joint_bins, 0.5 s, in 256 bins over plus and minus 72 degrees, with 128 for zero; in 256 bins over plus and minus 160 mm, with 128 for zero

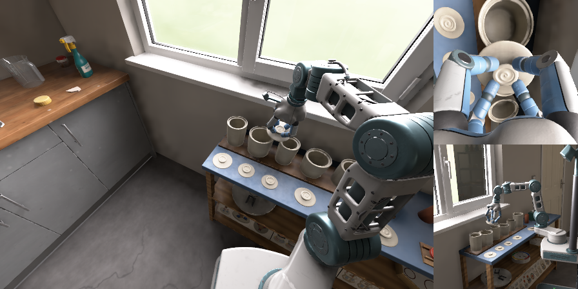R joints 29 -49 5 97 5 65 75, 591 47 964, 23 5 -97, 50 -86 8, 36, tips 0 -27 157, 27 0 157, 0 28 157, -29 0 157. Torso joints 472. Base. Camera 17 181 1443, 66 15 -74, 22 -97 0

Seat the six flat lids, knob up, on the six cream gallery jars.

108 148 164 91 120 151 139 34 128 128 128 128 128 128 128 128 128 128 128 128 128 128 128 128
